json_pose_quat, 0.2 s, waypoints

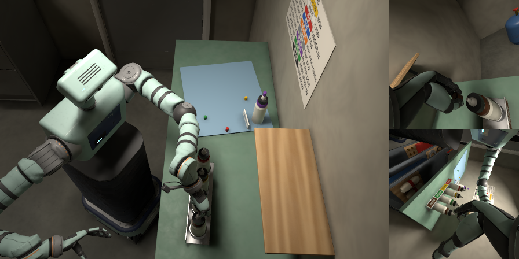R 406 -379 247, 84 9 -53, -10 99 0, 81, tips 13 -10 103, 18 89 104, 3 90 105. L 618 -96 247, 0 1 -100, -96 28 1, 7, tips 13 -29 104, 21 -47 105, 5 -49 105. Base. Camera 791 -420 1306, -29 47 -83, 85 53 0
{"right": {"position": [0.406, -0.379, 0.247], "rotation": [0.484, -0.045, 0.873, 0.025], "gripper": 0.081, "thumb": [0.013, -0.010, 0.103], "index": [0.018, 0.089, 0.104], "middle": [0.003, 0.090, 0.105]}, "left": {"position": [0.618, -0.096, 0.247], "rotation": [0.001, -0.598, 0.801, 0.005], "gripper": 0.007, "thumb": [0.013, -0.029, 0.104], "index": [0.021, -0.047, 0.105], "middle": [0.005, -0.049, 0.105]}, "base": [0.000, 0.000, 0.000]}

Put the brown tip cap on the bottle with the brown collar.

{"right": {"position": [0.406, -0.378, 0.247], "rotation": [0.484, -0.046, 0.873, 0.025]}, "left": {"position": [0.620, -0.102, 0.240], "rotation": [0.001, -0.596, 0.803, -0.001], "gripper": 0.000, "thumb": [0.014, -0.042, 0.099], "index": [0.018, -0.040, 0.103], "middle": [0.005, -0.043, 0.102]}}
